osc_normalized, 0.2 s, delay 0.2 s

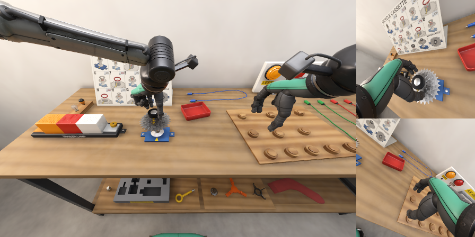R 411 -244 1054, 1 -1 -100, 100 0 1, 60, tips 15 9 124, 24 84 125, 6 85 125, -10 40 66, -22 39 59. L 494 86 1014, 2 0 -100, -79 -62 -1, 61, tips 15 -9 124, 24 -85 125, 6 -85 125, -10 -41 66, -22 -39 60. Base. Head 0 33. Camera 157 0 1275, 75 0 -67, 0 -100 0

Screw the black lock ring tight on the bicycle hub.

[0.000, 0.000, 0.000, 0.000, 0.000, 0.000, -0.26, 0.000, 0.000, 0.000, 0.000, 0.000, 0.000, 0.000, 0.000, 0.000, 0.000, 0.000, 0.000, 0.000, 0.000, 0.000, 0.002, 0.003, 0.000, 0.008, -0.015, 0.602, -0.26, 0.000, 0.000, 0.000, 0.000, 0.000, 0.000, 0.000, 0.000, 0.000, 0.000, 0.000, 0.000, 0.000, 0.000, 0.000, 0.000, 0.000, 0.000, 0.000, 0.000]
